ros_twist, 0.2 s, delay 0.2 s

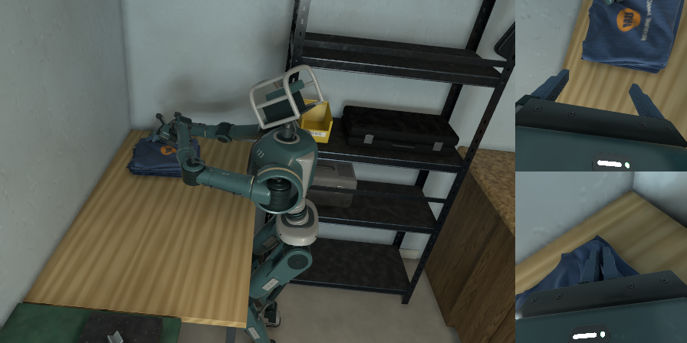R 722 -551 864, 73 -31 -60, -41 -91 -2, 9. L 543 -213 1043, 45 -44 -78, -89 -14 -44, 108. Base. Camera 136 1404 2025, -1 -83 -55, -99 -5 9

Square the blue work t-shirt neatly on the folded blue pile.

right_twist: {linear: {x: 0.000, y: 0.000, z: 0.000}, angular: {x: 0.00, y: 0.00, z: 0.00}}
right_gripper: {position: 0.015}
left_twist: {linear: {x: 0.000, y: 0.000, z: 0.000}, angular: {x: 0.00, y: 0.00, z: 0.00}}
left_gripper: {position: 0.108}
cmd_vel: {linear: {x: 0.000, y: 0.000}, angular: {z: 0.00}}
